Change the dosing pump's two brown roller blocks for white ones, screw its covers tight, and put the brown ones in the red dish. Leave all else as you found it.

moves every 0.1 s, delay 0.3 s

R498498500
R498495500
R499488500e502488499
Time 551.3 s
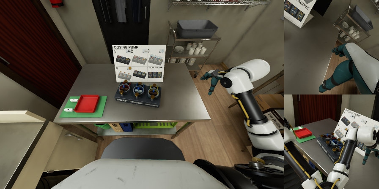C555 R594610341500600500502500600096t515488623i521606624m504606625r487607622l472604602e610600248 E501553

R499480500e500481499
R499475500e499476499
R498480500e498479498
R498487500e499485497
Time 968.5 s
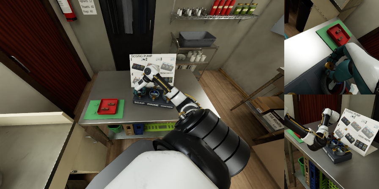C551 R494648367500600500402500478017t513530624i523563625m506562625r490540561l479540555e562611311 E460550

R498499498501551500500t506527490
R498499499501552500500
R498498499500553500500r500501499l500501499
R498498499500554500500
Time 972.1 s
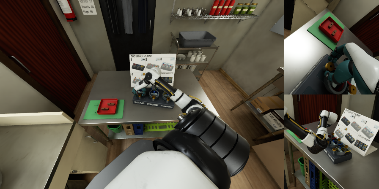C551 R494648366500600501401500483032t515524624i523571626m506571625r490541566l479539560e563611310 E460550

hold
hold
R501498499500500500500
R500498499
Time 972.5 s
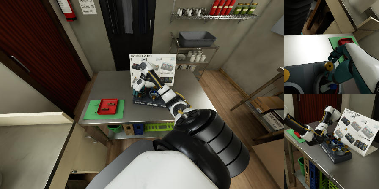C551 R494648366499600500427500431032t515524624i523571626m506571625r490541566l479539560e545612317 E460550

Rt500507500i500494500m500493500
Rt500510500m500490500
Rt500504500i500494500m500495500
Rt500499500i500494500m500495500
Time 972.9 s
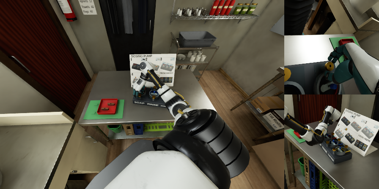C551 R494648367499600500428500431032t515524624i523571626m506571625r490541566l479539560e544612317 E460550

Rt501507498i500496499m500498499l500500499
Rt502519494i499492497m500492496r500500498l501500498
Rt503526491i498490496m499490495r500500497l501500497
Rt502521493i499492497m500493496
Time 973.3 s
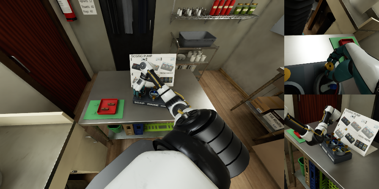C551 R494647367499600500428500431021t515527625i524564626m506563626r490541566l479539560e545612317 E460550

R500498498500505500500i499491497m500493497r500500497l501500497
R500498498500526500500t502520494r500500497
R500499498500546500500l500500498
R500498498500554500500t503521493i498490497m499492497r500500497l500500498
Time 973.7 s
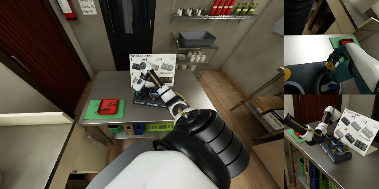C551 R494648367499600500427500431018t515530624i524563625m506562624r490540563l479539557e544612317 E460550

R500498498500552501500t505525491i497488496m499489496l500500498
R499499498500550501500t506527490i497487496m499487495r499501497l500501498
R499499498500550500500l500501498
R499499499500550500500t507527490
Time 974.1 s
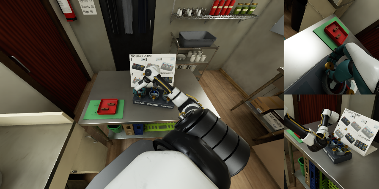C551 R494648367500600500401500486017t513530624i524563625m506562625r491540560l479539554e561611311 E460550

R498499499501551500500i498486495r500501499l500501499
R498499499501551500500
R498499499501553500500
R498498499500554500500r500501499l500501499
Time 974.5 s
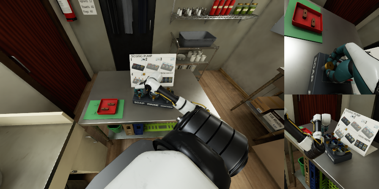C551 R494648367500600499415500553017t514530624i524563625m506562625r490541557l479540552e571613301 E460550

R498499499500555499500
R498499499500556499500
R498498499499557499500
R498499499499558499500
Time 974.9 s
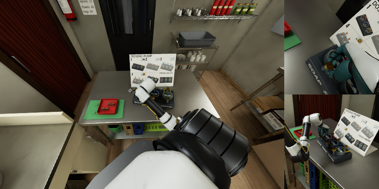C551 R494648367498600500474499597017t514530624i524563625m506561625r490542556l478541551e550630287 E460550

R498499499499559499500
R498498499500558499500
R498498499500540499500
R499498499500518499500
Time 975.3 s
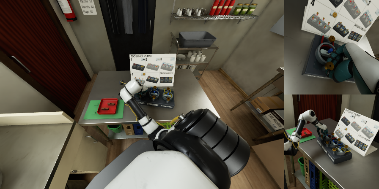C551 R494648367499600500552501585017t514530624i524563625m506561625r490542556l478542551e521634282 E460550

hold
R499498499
Rt506523492i498488496m500490496
Rt502510497i499495498m500496498
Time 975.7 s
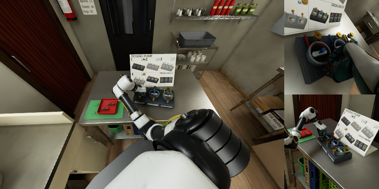C551 R494648367499600501585500553017t514530624i524563625m506561625r490542556l478542551e509630288 E460550

R499498499500498500500t500499500i500501500m500501500
R499499499500484500500t500497500i500503500m500503500
R499499499500466500500t500495500i500504500m500504500
R499498499500454500500t501493500i500507500m500507500r500500503l500499503
R500498499501451500500t501495500i500505500m500507500r500499504
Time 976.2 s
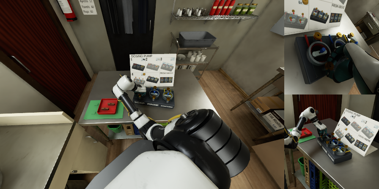C551 R494648367500600500583500555020t513529624i524565625m506563625r490542556l478542551e509630288 E460550

R501498499501451500500t501498500i500502500r500497504l501498506
R500499499501451500500m500501500r500499505l500499504
R500498499500451500500l500500503
R500499499500452500500r500500504l500500502
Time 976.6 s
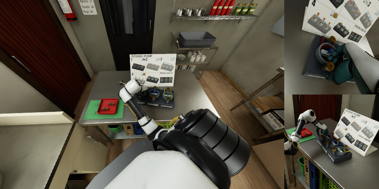C551 R494648367500600500534500594033t514523624i524571625m506571625r490542559l478541553e520634282 E460550

R500498499500466501500
R499498498r500500502
Rr500500502l501500501
R498499499500500500500
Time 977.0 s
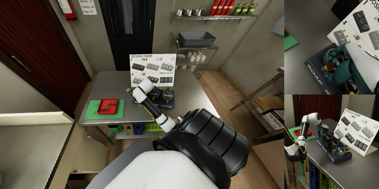C551 R494648367501600501467500594032t514523624i524570625m506571625r490540564l478540558e545632285 E460550

hold
Rl500499501
hold
hold
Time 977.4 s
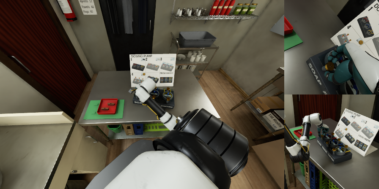C551 R494647367500600500462499592032t514523624i524570625m506571625r490540566l479540559e551630287 E460550

hold
R499499500
hold
R499499500
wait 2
Rt501509500i500491500m500491500
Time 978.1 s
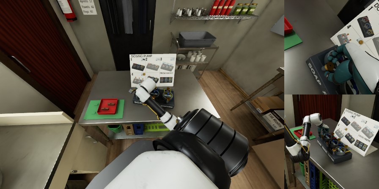C551 R494648367499600500462499592032t514523624i524570625m506571625r490540566l479539560e551630287 E460550

Rt501504500i499498500m500498500r500500499
Rt500501500i499498500m500498500
Ri500495500m500495500
Rt501509498i500494499m500494499l500501499
Rt502520494i499490497m500490496r500500497l501500498
Rt503529490i498488495m500489494l501500497
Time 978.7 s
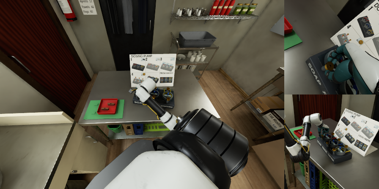C551 R494648367500600500462500592025t515526624i523567625m506567625r490540566l479539560e551630287 E460550

Rr500500497l501501497
R499498500500508500500t503521494i498490497m500492497r500500497l501500497
R499498500500526500500t503517495i498491498m500494498r500500497l501500498
R498498500500543500500t503520493i498490497m499492497r500500497l500500498
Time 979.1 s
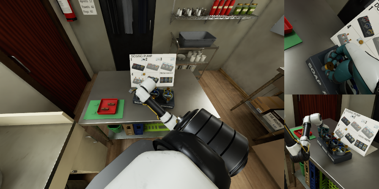C551 R494648367500600500462500592018t514529624i524563625m506562624r490540564l479539558e551630287 E460550

R498499500500551500500t503524492i498489496m499491496r500500497l500500498
R499499500500552499500t505526490i498487495m499489495l500500498
R499499500500552499500i498488496r500501498l500501498
R500498500500544499500
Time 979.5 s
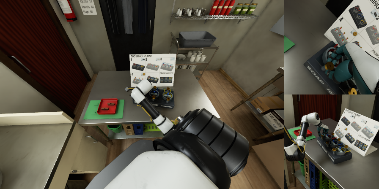C551 R494648367499600500493500600018t514529624i524562625m506562625r491540560l479539555e538634283 E460550

R500498499500526499500t508526490i498489496r499501499l500501499
hold
Ri498491497m500486494r499501499l500501499
hold
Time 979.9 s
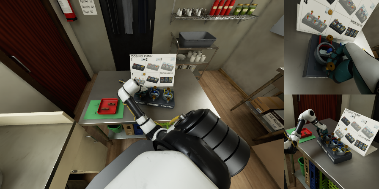C551 R494648367499600501558500581017t512530623i524560625m506564625r491541558l479540552e517633284 E460550

R501498499500508500500
R501498499500526500500t508525491i498490496r500502499
R501498499500534500500
R500498498500523500500
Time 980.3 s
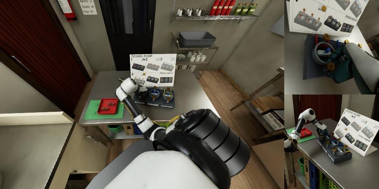C551 R494648367500600501564500577017t512530623i524560625m507564625r490541557l478541551e515632284 E460550

Rt510526491i498491497
R501498497499502500500
hold
hold
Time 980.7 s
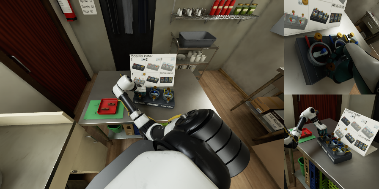C551 R494648367500600501586500551017t511530623i523559624m507564625r490543556l478542551e509629289 E460550

Rt507516495i499495498m499491496
R501498498500496500500t501503500i500499500m500498500
R501498498500477500500t500498500i500502500m500502500
R501499498500457500500t500496500i500504500m500504500
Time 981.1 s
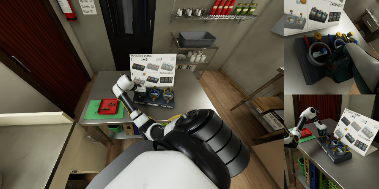C551 R494648367500600500587500550017t512530624i524560625m507564625r490543556l478542551e509629289 E460550

R501499498501446500500t500494500i500508500m500507500r500499501l500499501
R500498498501447500500t501495500i500508500m499504500r500500503l501498503
R499498498501465500500t502497500r500498506l500498505
R498498499501485500500t502499500r500499503l500499503
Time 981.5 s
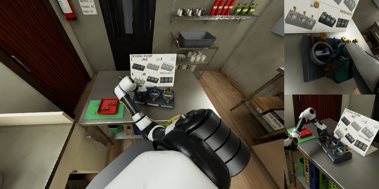C551 R494648367500600500568501573022t513527624i524562625m507566625r490543556l478542551e514632285 E460550

Rt501501500r500497504l500500502
R498498499500499500500r500498504l501500502
hold
hold
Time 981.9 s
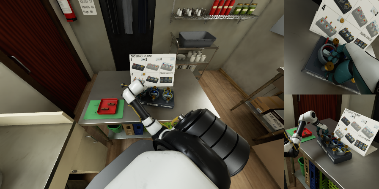C551 R494648367500600500524500597033t514522624i524570625m506570625r490541561l478539555e525635282 E460550

Rt501505500i500496500m500494500r500501502l500500503
Rt501502500i500499501m500499500
Rt501511498i499496500m500495499r500501500l500500501
Rt500503500i500496500m500495500r500500501l500500501
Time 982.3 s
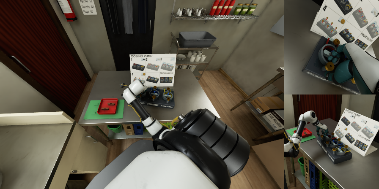C551 R494648367500600500523500597032t514523624i524570625m506570625r490539565l479539557e526635282 E460550

Rt500500501i500495500m500496500
Rt500497500i500496500m500499500
Rt500497500i500495500m500501500
Rt501508498i499497499m500496499r500500499l501500499
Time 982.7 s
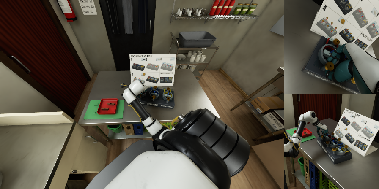C551 R494648367500600500523500597022t515529624i523566625m506565625r490540566l478539559e526635282 E460550

Rt501519495i499493497m499491497r500500497l501500497
Rt502523494i498491497m499489496
R499498499500504500500t502518495i499492498m500492497r500500497l501500497
R500499500500523500500t502518494i499491497m500491496r500500497l501500497
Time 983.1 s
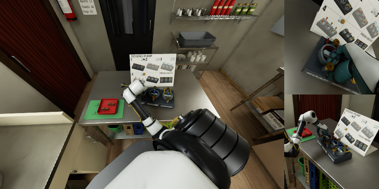C551 R494648367500600500523500597022t515527624i524563626m506565625r490540567l478539560e526635281 E460550

R500499500500541500500r500500497
R499498500500533500500t503520494r500500497l500500498
Rt506522493i498490497m500490496r500500497l500500498
R500498499t510525491i497490496m499488495l500500498
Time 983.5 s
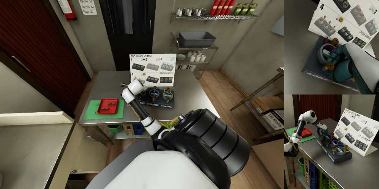C551 R494648367499600500535500594018t514529624i524563625m506562625r490540563l479539556e522634282 E460550

Rt511526490i497489496r500501497l500501498
Rt509520493i498492497m499491496r500501499
Rt503507499i500497499m500497499r500500501l500500501
Rt500498500i501501500m501501500
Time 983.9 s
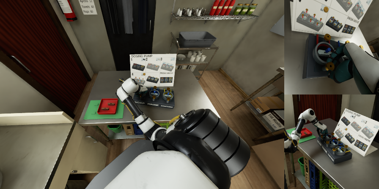C551 R494648367499600500560500580017t510530623i524561624m507562625r490540559l479539553e516633284 E460550

Rt500496500i500503500m501503500
R500497499500501500500t500495500i500505500m501505500
R499489499t503483500i501518500m500518500r500500502l500500502
R499480498500499500500t504482501i500520501m500519501r500501503
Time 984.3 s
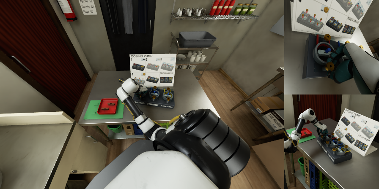C551 R494648367500600500560500580020t509528624i525562625m506564625r491540559l479540554e516633284 E460550

R499471491500494500500t504486501r500500504
R500467482500488500500t503494500r499501503l500500502
R500469472500481500500r500500502
R501473465500476500500r500500502l500500502
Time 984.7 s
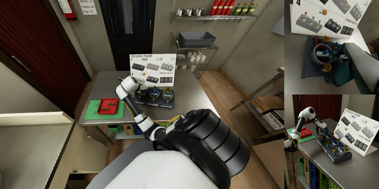C551 R494643367499600500559500580053t512512624i525581625m507581625r491540562l478540555e515632285 E460550

R501478467500476500500t501500500r500500502l500500502
R501481472500480499500
R499485478500484499500
R499489483500488500500l501500501
